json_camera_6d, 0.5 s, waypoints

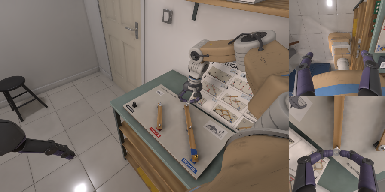R 241 36 787, 1 73 68, -100 -6 7, 14, tips 0 -17 130, 0 14 130. L -211 151 254, 0 75 67, 76 -43 48, 126, tips 0 75 146, 0 -74 147. Base. Head -40 42. Camera 633, 0 -74 -67
{"right": {"position": [0.241, 0.036, 0.787], "rotation": [-0.094, 0.679, -0.728, -0.996, -0.060, 0.072], "gripper": 0.014, "thumb": [0.000, -0.017, 0.130], "index": [0.000, 0.014, 0.130]}, "left": {"position": [-0.211, 0.151, 0.254], "rotation": [-0.645, -0.508, 0.570, 0.764, -0.432, 0.479], "gripper": 0.126, "thumb": [0.000, 0.075, 0.146], "index": [0.000, -0.074, 0.147]}, "base": [0.000, 0.000, 0.000], "head": [-0.700, 0.735]}

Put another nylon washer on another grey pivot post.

{"right": {"position": [0.241, 0.049, 0.802], "rotation": [-0.094, 0.679, -0.728, -0.995, -0.055, 0.078], "gripper": 0.000, "thumb": [0.000, -0.014, 0.129], "index": [0.000, 0.009, 0.128]}, "left": {"position": [-0.211, 0.151, 0.254], "rotation": [-0.646, -0.509, 0.570, 0.764, -0.432, 0.480], "gripper": 0.126, "thumb": [0.000, 0.075, 0.146], "index": [0.000, -0.074, 0.147]}, "base": [0.000, 0.000, 0.000], "head": [-0.698, 0.735]}
